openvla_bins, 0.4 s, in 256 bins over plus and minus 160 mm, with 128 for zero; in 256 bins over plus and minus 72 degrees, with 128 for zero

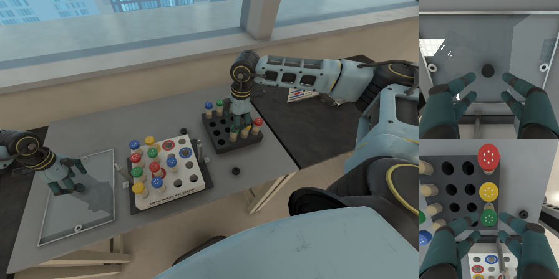R 94 -61 620, 0 59 81, 34 76 -55, 32, tips 19 -24 131, 19 24 131, -19 24 131, -19 -24 131. L -454 141 569, 0 59 81, -32 -76 56, 43, tips 19 29 131, 19 -30 131, -19 -30 131, -19 30 131. Base. Camera 611, 0 -59 -81

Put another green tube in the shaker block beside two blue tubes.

129 137 142 128 128 128 33 128 133 128 128 125 128 128 125 128 128 131 128 128 128 128 128 128 128 99 128 128 128 128 128 128 128 128 128 128 128 128 128 128 128
